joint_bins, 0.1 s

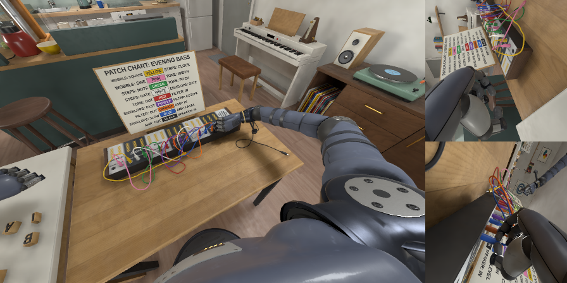R joints 57 55 -81 68 -15 55 -3, 613 -246 84, 78 51 -36, -55 84 1, 0, tips 15 39 104, 19 54 108, 6 45 63, -10 43 56, -22 42 51. L joints 2 102 -27 105 -18 24 42, 504 440 176, 70 12 -70, -18 98 -1, 11, tips 17 -28 106, 17 -65 108, 6 -44 74, -10 -40 66, -22 -40 60. Torso joints 660. Base. Camera 116 -27 606, 58 -24 -78, -38 -93 0

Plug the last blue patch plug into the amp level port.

130 131 128 134 127 125 131 2 127 126 129 127 131 129 128 128 129 127 128 129 128 128 128 129 128 127 128 129 128 127 30 128 128 128 128 128 128 128 128 128 128 128 128 128 128 128 128 128 128 128
